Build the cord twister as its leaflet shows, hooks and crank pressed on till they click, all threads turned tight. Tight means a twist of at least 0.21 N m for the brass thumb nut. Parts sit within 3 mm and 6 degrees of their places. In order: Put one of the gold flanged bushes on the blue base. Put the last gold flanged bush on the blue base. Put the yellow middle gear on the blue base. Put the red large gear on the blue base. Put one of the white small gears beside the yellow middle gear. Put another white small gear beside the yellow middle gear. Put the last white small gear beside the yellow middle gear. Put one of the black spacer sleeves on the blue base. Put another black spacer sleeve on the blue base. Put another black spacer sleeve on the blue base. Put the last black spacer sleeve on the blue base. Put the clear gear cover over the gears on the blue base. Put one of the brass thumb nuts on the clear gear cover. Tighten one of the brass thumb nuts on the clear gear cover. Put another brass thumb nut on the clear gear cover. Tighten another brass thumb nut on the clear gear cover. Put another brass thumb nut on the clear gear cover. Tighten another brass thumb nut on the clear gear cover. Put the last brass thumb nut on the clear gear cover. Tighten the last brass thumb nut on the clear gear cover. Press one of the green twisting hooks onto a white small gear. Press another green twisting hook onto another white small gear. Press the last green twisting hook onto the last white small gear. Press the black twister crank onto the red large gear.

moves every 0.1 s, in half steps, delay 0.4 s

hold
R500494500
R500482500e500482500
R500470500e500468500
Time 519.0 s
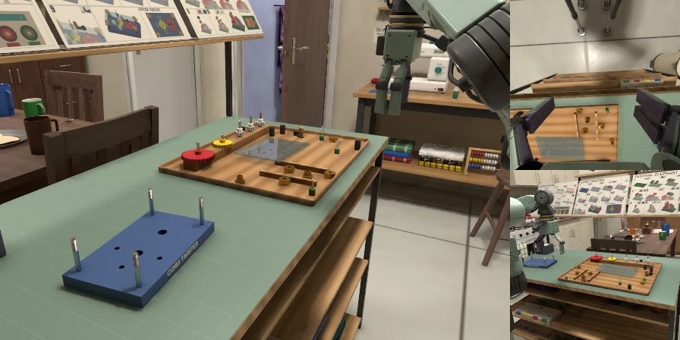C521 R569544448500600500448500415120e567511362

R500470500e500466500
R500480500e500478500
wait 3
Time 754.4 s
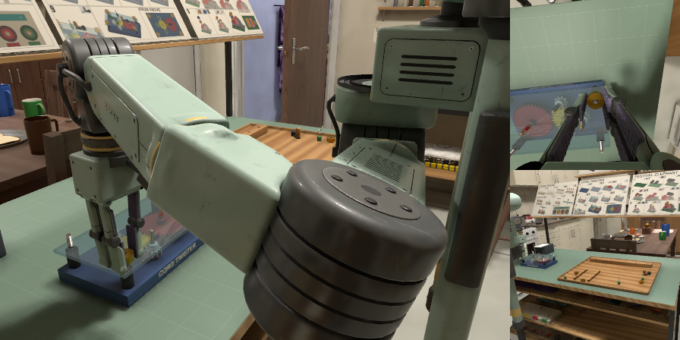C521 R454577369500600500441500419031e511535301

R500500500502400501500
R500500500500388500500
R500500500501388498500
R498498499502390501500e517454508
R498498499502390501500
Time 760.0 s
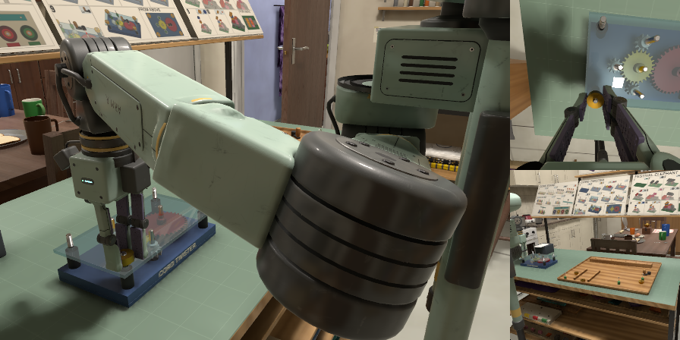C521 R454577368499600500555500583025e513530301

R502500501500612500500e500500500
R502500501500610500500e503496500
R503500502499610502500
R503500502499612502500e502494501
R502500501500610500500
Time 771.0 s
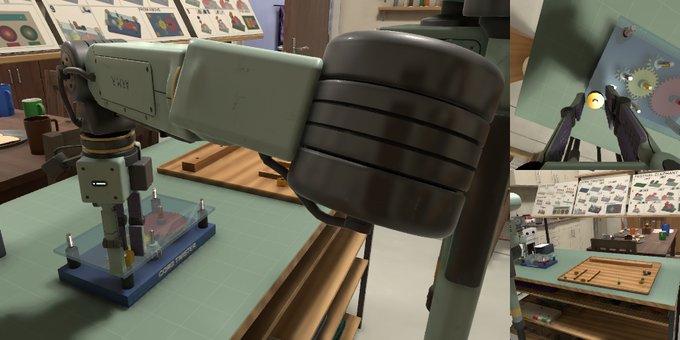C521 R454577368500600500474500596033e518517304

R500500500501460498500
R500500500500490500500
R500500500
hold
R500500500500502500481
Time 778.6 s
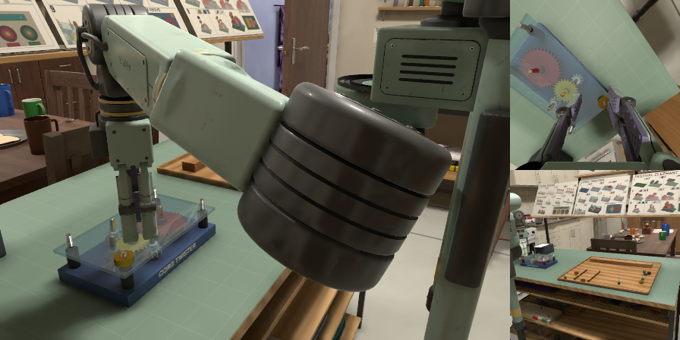C521 R462568382500600500536500407044e509521306

R555504593501484498500e416506554
R555506593503484500500e411510563
R555506593502482501500e409510576
R555506590501484498500e411510590
R555504593501484498500e414506603
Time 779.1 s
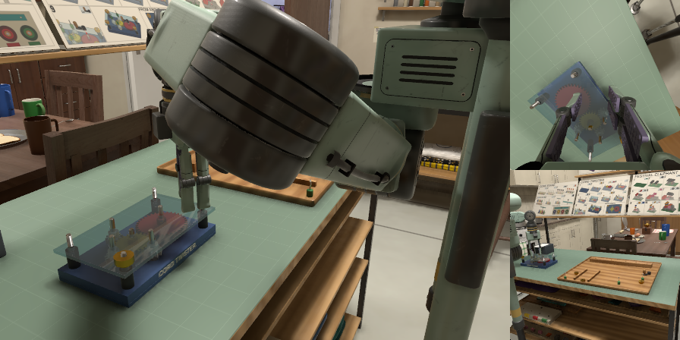C521 R475569404500600499548499412044e493513318

R553504591503484500500e423510610
R553504591503484500500e438500616
R553506591501484498500e446500623
R553504591501484498500e453510630
R553506591503484500500e466512633
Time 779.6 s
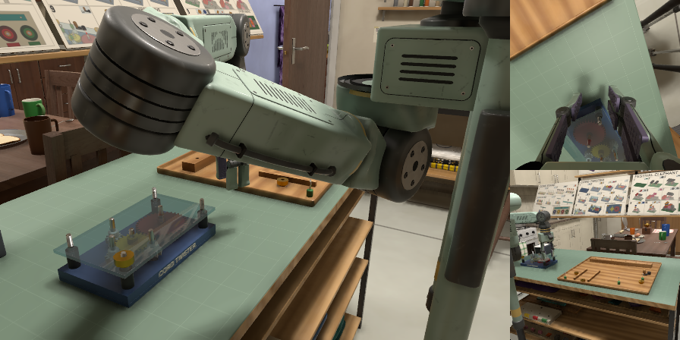C521 R490570428500600499561500421044e470515343

R555506593502484501500e475514635
R553506589502484501500e486512626
R548512582501484498500e499504610
R537522564501488498500
R522534540503494500500
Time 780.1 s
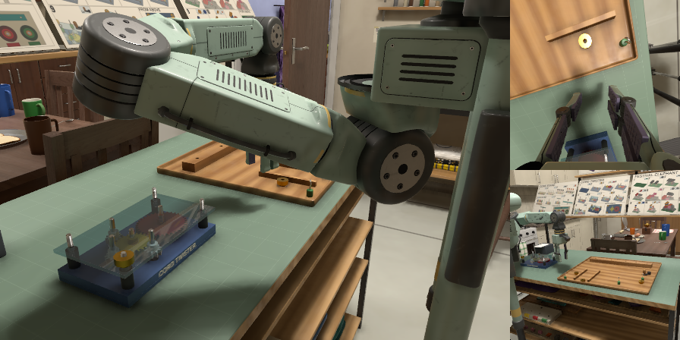C521 R505572453500600500572500431044e459516378

R509540517
R501532506
R498518499
R498508499
hold
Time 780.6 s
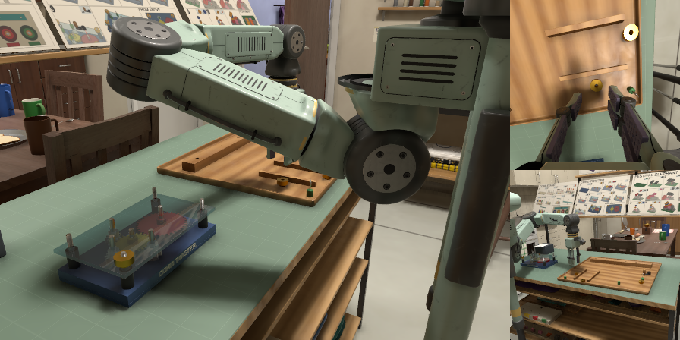C521 R515578469500600500579500439044e459517398

hold
hold
hold
R504516498499500502492
R507534498
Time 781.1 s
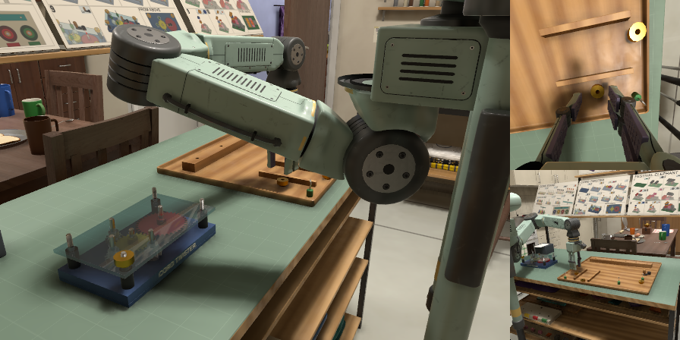C521 R515581470500600500579500439044e459518398

R507538498
R504530498
R501522498
R500516500
hold
hold
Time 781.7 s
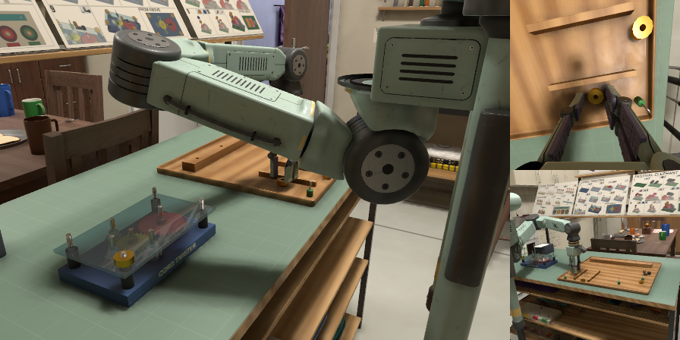C521 R516588469500600500579500439036e458520400

R500500500500500500482
hold
hold
hold
hold
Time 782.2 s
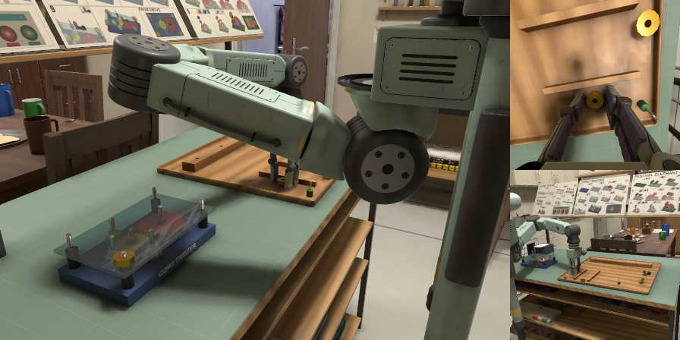C521 R516590469500600500579500439036e458521400

hold
hold
hold
R490478497500492500500
R479458491500478500500
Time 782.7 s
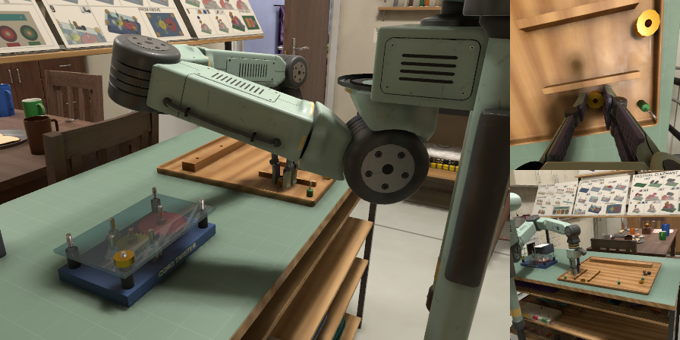C521 R516590469500600500579500439025e458521400

R465458480500454500500
R458474473500434500500e495496444
R453482466500424500500e492514438
R450484464500422500500e499502436
R450482464500422500500e508482433
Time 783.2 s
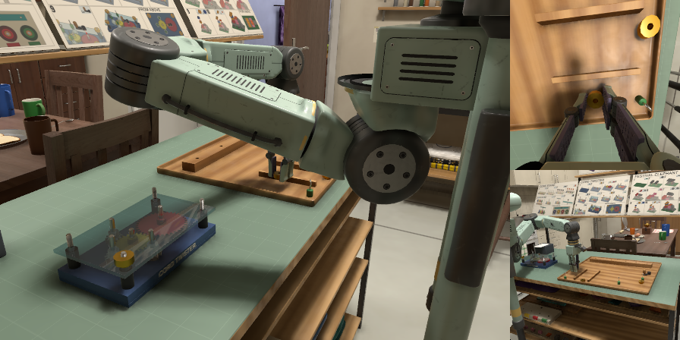C521 R512584467500600500588500453025e459517394

R450482464497420500500e505494438
R450484464498422499500e502512441
R450486464500422500500e508502440
R450486464499424502500
R451484465499424502500e520480445
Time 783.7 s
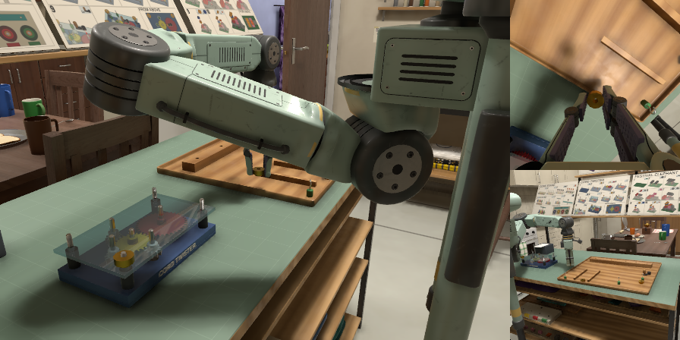C521 R499579458500600500597500523025e459518377

R451484465500424500500e512508449
R450484464500424500500e512508451
R450484464498424499500e521488453
R450482464497422500500e528472454
R451484465499424502500e517500458
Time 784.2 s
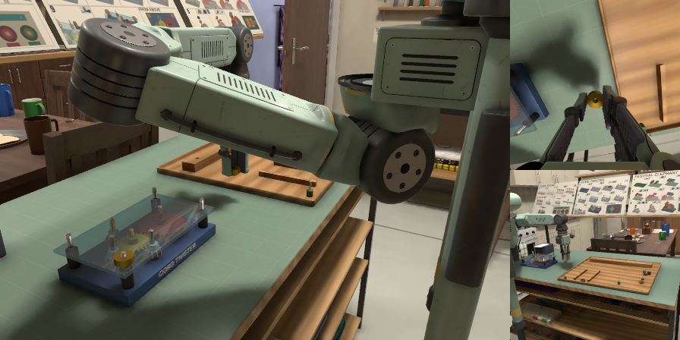C521 R485575448500600500557500582025e462517360

R450484464499422502500e513510460
R450484464500422500500e519496462
R450484464500422500500
R451484465500424500500e519498469
R450484464500424500500e514508473
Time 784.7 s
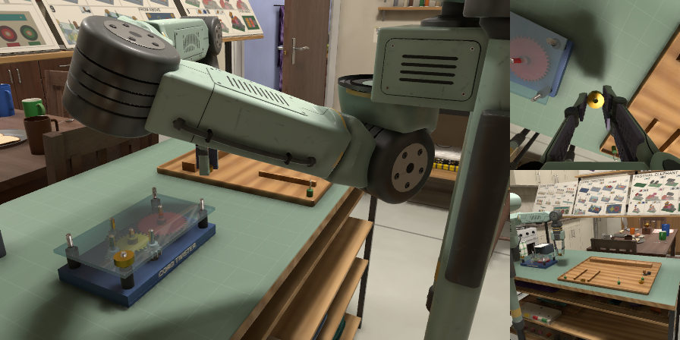C521 R472571438501600500490500599025e467517348

R450484464500424500500e518494476
R450486464497424500500e524476478
R461498472499438502500e519480485
R470508480499452502500e514488488
R484516488500474500500
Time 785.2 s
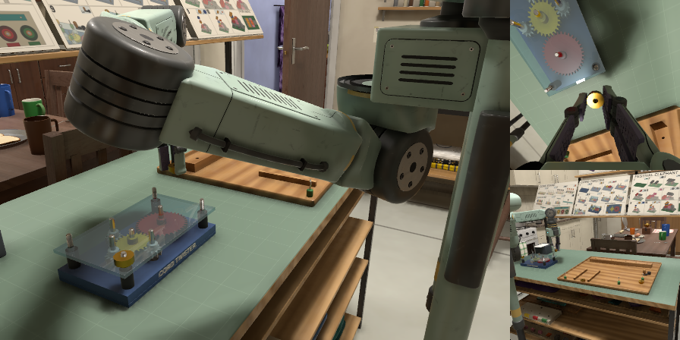C521 R458566429501600501426500567025e472515339

R494516495500490500500
R498510499
hold
hold
hold
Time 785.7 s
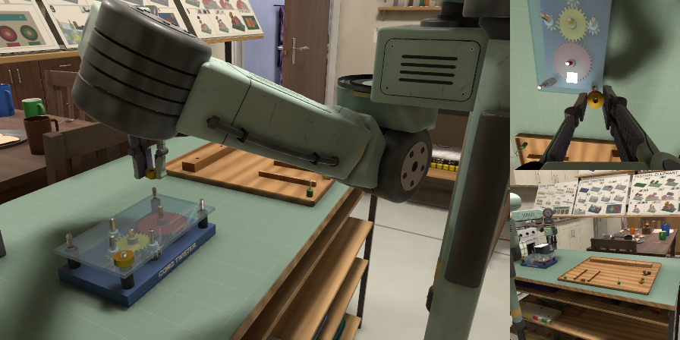C521 R451569424500600500407500536025e475513337

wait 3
R500502500
R502506501
R503510500
R503510500502502501500
R500510500
R500510500
R502512501
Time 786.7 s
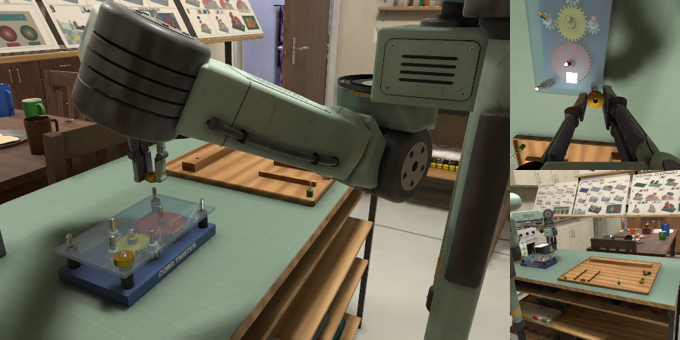C521 R451570424500600500407500537025e475513337

R501512498
R500510500
R500498500
hold
R500494500
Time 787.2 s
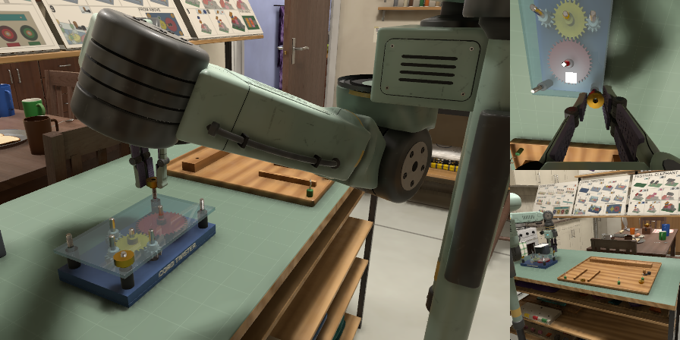C521 R452572424500600501407500538025e475514336

hold
hold
hold
hold
R500502500
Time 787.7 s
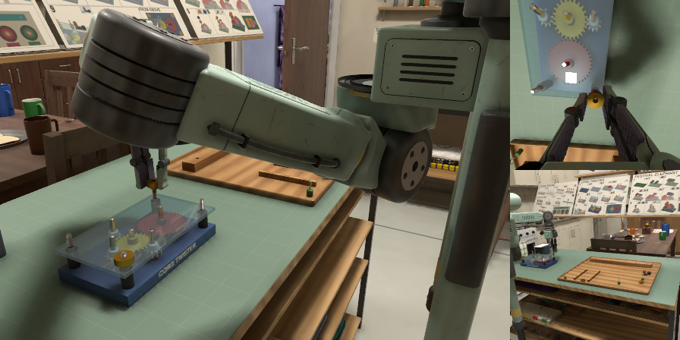C521 R452572424500600501407500538025e475514336

R500504500
R499506502
R499504502
R500504500
R503504500
R501504498
R498502499
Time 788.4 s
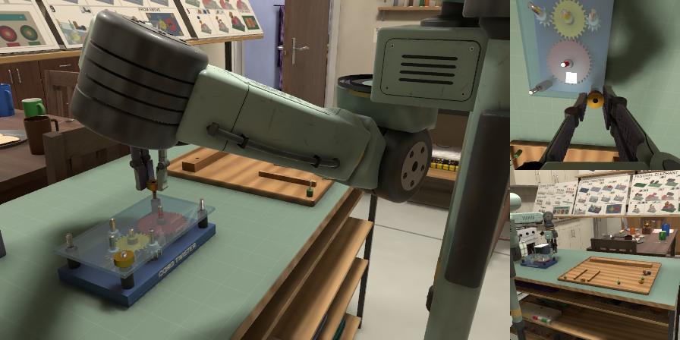C521 R451573424500600500407500538025e475515336

R500502500
R502502501
R502504501
R500504500
R499504502
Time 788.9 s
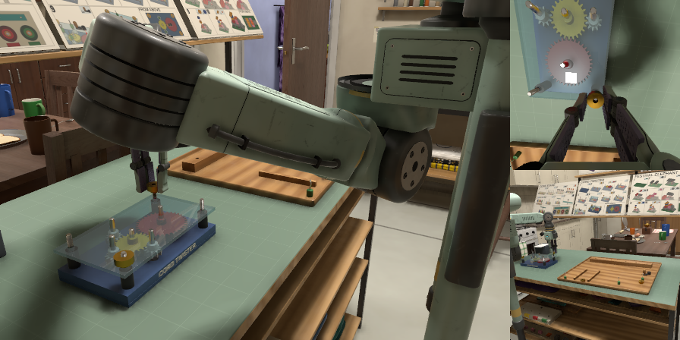C521 R452574424500600501407500538025e475515336

R500504503
R500504500
hold
hold
hold
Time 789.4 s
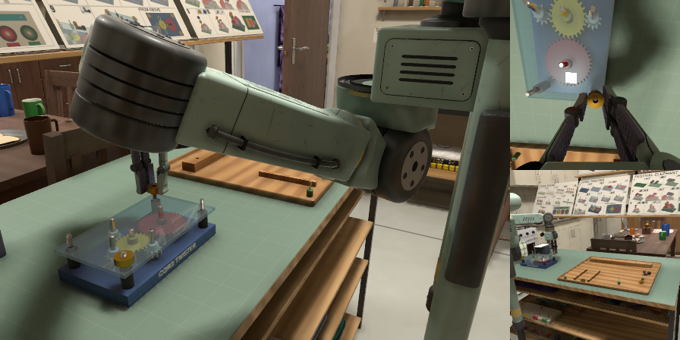C521 R452575424500600500407500537025e474515336

R500502500
R500506500
R500506500
R502506501
hold
R500500500
hold
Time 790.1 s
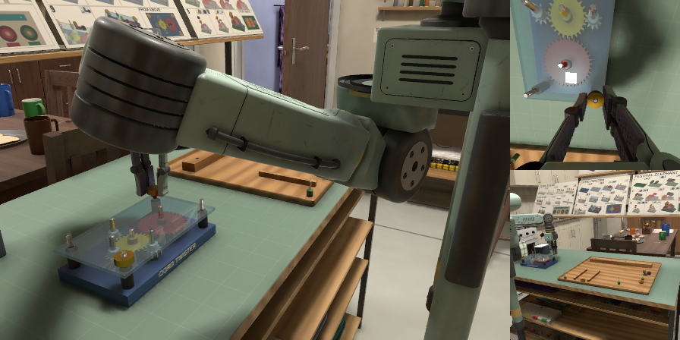C521 R452576424500600501407500538025e474516336

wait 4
R502500501500544500500
R502500501500588500500
R500500500500606500500
R500500500500604500500
R500500500500606500500
R502500501502606501500e486544502
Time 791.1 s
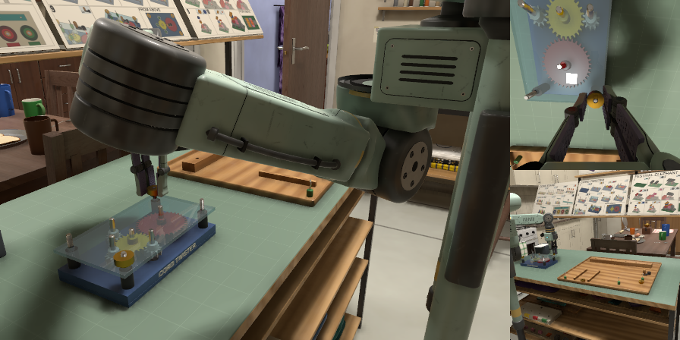C521 R451576424500600500418500557025e473519336

R502500501502608501500
R500500500500606500500
R500500500500608500500e499500502
R502500501500608500500
R502500501502604501500e498510499
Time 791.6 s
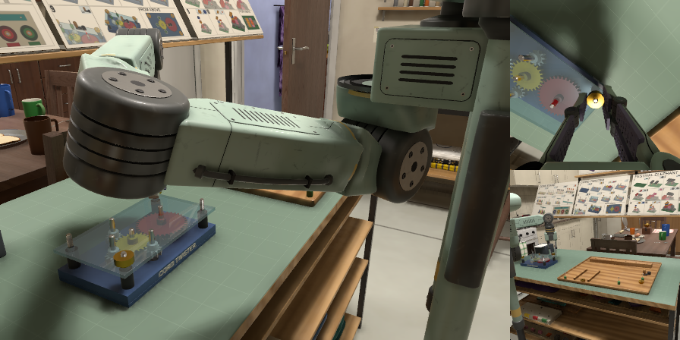C521 R451576424500600500510500600025e470529336

R502500501500606500500e501496498
R500500500500608500500
R500500500500608500500e502496497
R502502501500604500500e503492500
R502502501500606500500
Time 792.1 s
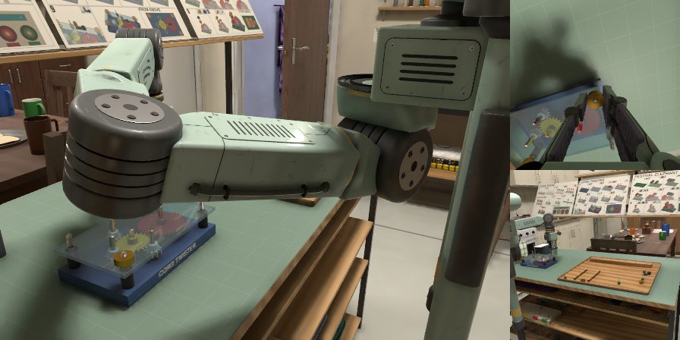C521 R451576424500600501583500556025e469530336

R502502501500606500500e498502503
R502502501502606501500e502496497
R502502501502608501500
R500502500500606500500e501496498
R500502500500606500500
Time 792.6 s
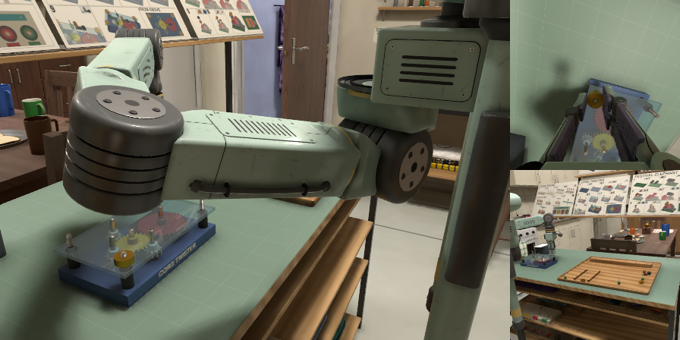C521 R451576424500600500593500462025e469530336

R502502501502604501500e497512500
R502502501502604501500e503496500
R502502501502606501500e503494500
R500502500502606501500
R500502500502606501500e501500498
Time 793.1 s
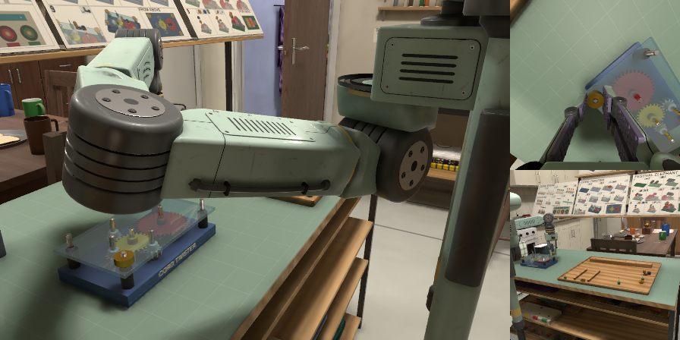C521 R451576424501600501510501400025e469531336

R500502500502604501500
R500502500502598501510e497514500
R500502500500564500508
R502502501500524500500
hold
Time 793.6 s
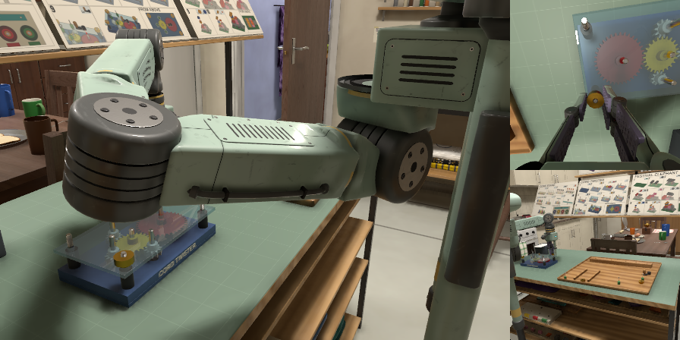C521 R452576424500600501423501436025e469531336

R500498500500492500500
R497498500500452500500
R499500502500412500500
R500500500500394500500
R500500500500388500500
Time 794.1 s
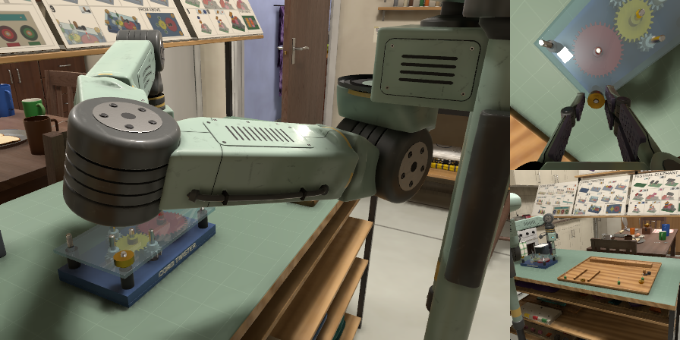C521 R452577424500600501408501460033e469532336

R500500500501390498500
R498500499501388498500e516458499
R498498499500390500500
R500498500500390500500
R500500500501388498500e504490501
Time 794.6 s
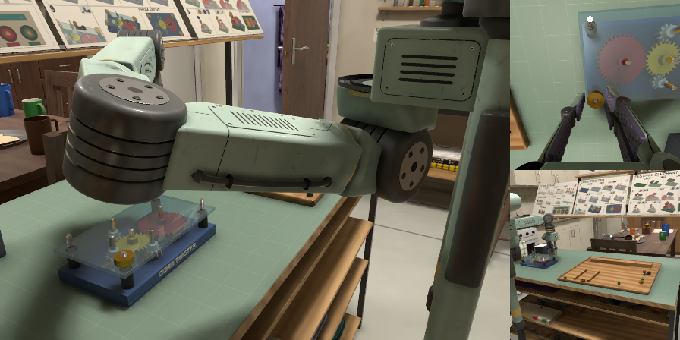C521 R452577424500600501478501402033e471524336

R498500499501388498500e498506499
R498500499501390498500e496512499
R500500500498388499500
R500500500498390499500e499502502
R500500500500388500500e500502500
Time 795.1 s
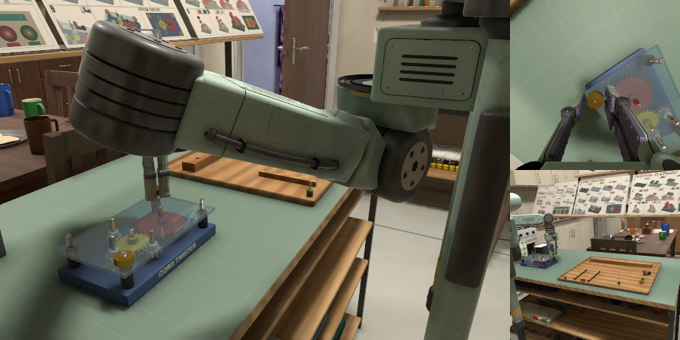C521 R451576424500600501565501424033e474518336

R500500500500388500500e500504497
R501500498500390500500e501498498
R500500500500388500500e498506499
R500500500500390500500e500502500
R500500500501390498500e504492501
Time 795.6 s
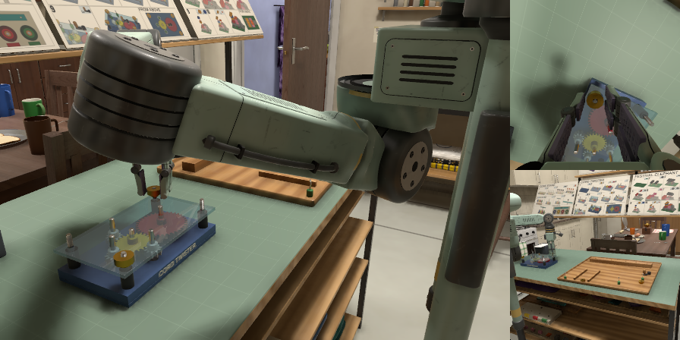C521 R451576424500600501599500516033e474517336

R501500498500388497500e501500498
R501500498498388499500e500498500
R500500500500390500500e497506500
R500500500500390500500
R502500501500390500500e500500500
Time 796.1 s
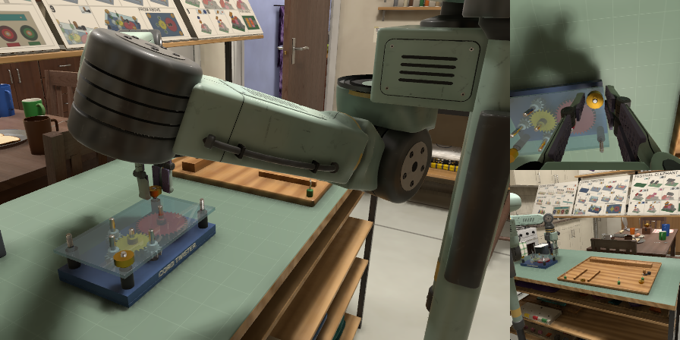C521 R451576424500600501537499593033e474517336

R502500501498386499500e499498502
R500500500501388498500e498506499
R499500502500390500500e500498500
R500500500500396500500
R500500500500434500500
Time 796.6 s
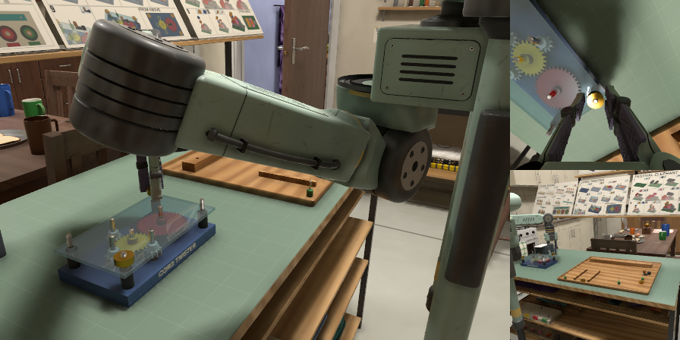C521 R452576424500600501439499579033e474517336

hold
hold
R500500500501500498500
hold
R500500500500500500489
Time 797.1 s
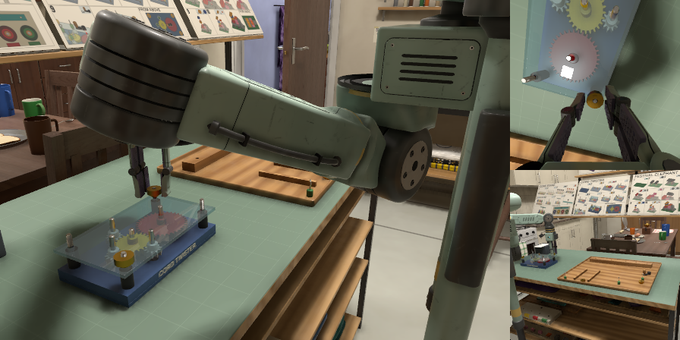C521 R452576424500600501401499511033e475514336

hold
hold
hold
hold
hold
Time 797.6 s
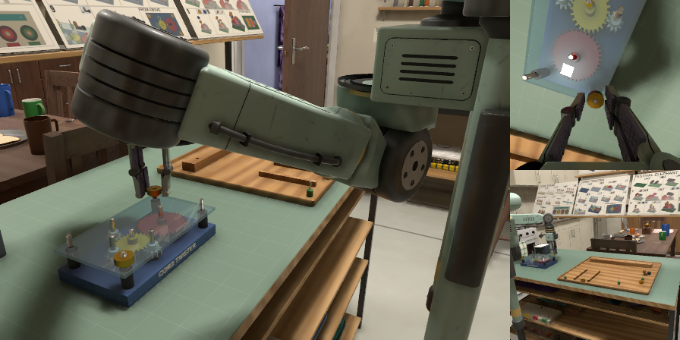C521 R452576424500600501401500511031e475514336

R500500500500508500500
R500500500500546500500
R500500500500586500500e484540498
R500500500500606500500
R500500500500610500500
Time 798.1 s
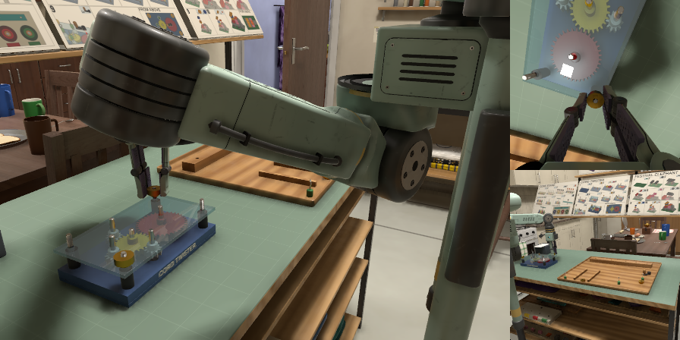C521 R452576424500600501401500513026e475514336

R500500500502610501500
R499500502502612501500
R499500502502610501500
R499500502502612501500
R499500502502612501500e497510500
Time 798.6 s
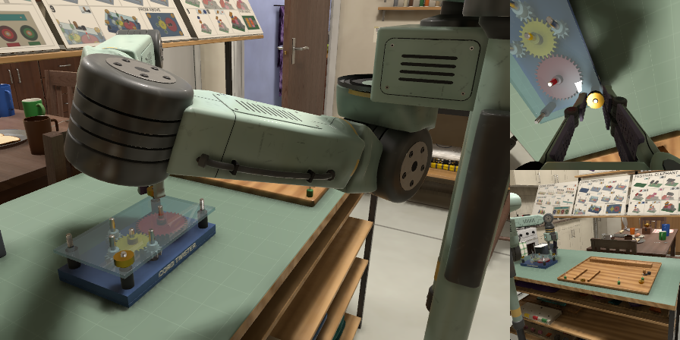C521 R451577424500600501451500587025e471525335

R499500502502610501500
R500500503502610501500e498508499
R500500503502612501500e502494501
R500500503502612501500
R500500503502612501500e501498498
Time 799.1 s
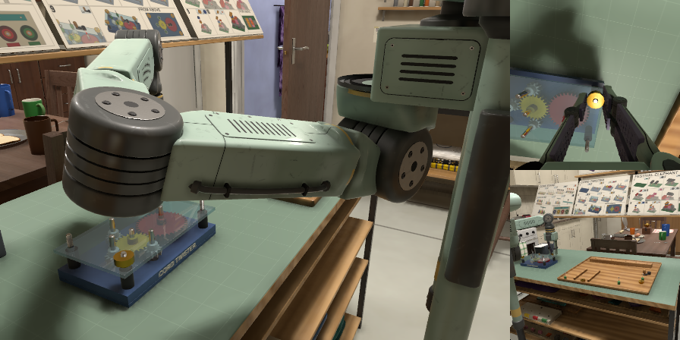C521 R451577424500600501557499582026e469530336

R500500503500610500500e500492503
R502500501500612500500
R502500501502614501500e502498497
R502500501502612501500e502496497
R502500501502610501500e499502502
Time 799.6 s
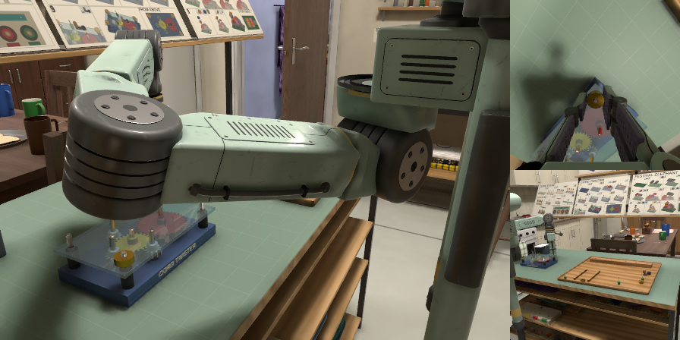C521 R451577424500600501600500504026e469530336

R502500501500612500500e502492501
R502500501502612501500
R502500501502612501500e497512500
R502500501500610500500e500496500
R502500501502614501500
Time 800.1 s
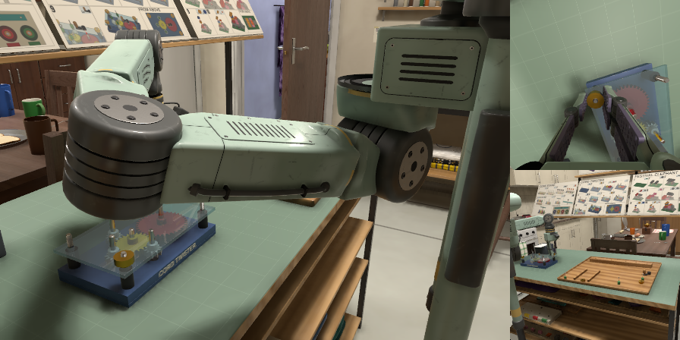C521 R451577424501600501555500417025e469530336

R502500501502612501500e502496497
R500500500500610500500e503488500
R500500500502612501500
R500500500500604503510
R500498500502566501508
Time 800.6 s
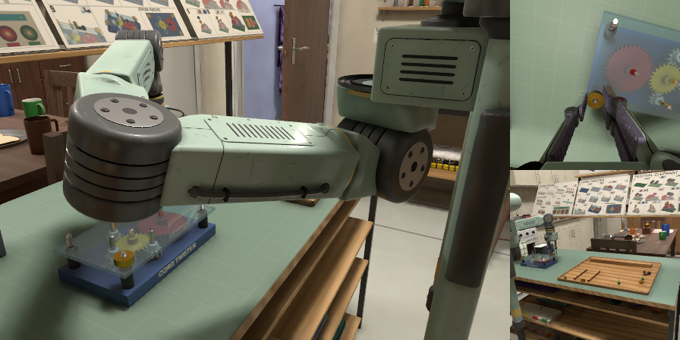C521 R451577424500600501457501410025e469531336

R500498500500524500500
hold
R500500500500492500500
R500500500500454500500
R500500500500412500500
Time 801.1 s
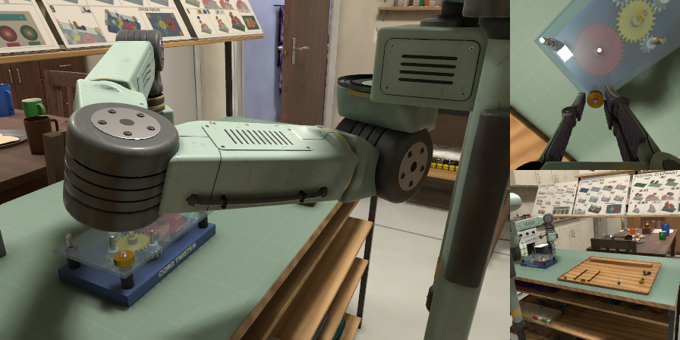C521 R452577424500600501408501460034e468534336

R500500500498392499500
R500500500500392497500
R500500500500390500500
R500500500500388500500e515458497
R500500500500390500500
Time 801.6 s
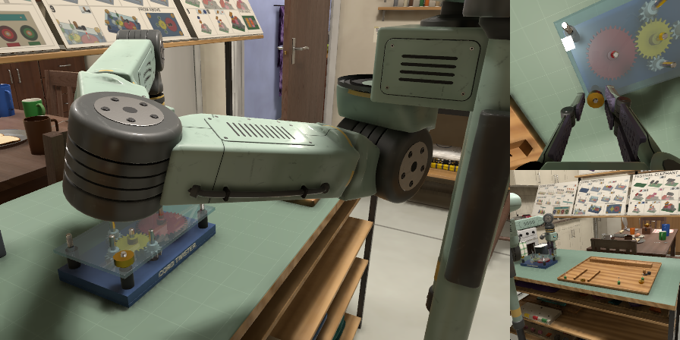C521 R452577424500600501442500418034e469529336

R499500502501388498500
R498500499501388498500e510480497
R498498499500386500500e506488499
R500500500500388500500e504490501
R500500500500388500500e500502500
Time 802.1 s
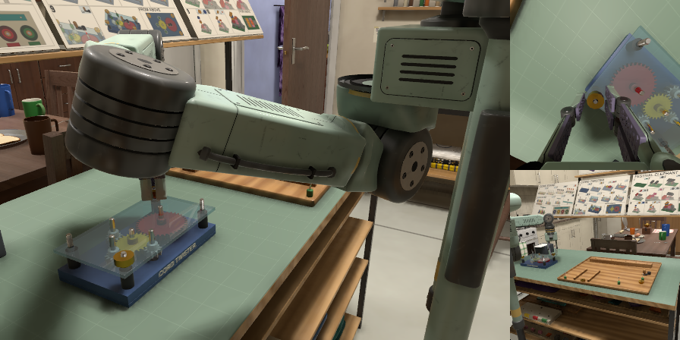C521 R451577424500600501539500408034e473519336

R500500500501388498500e500504497
R500500500501390498500e497510498
R500500500498388499500
R500500500498388499500e499500502
R498500499500390500500e501500498
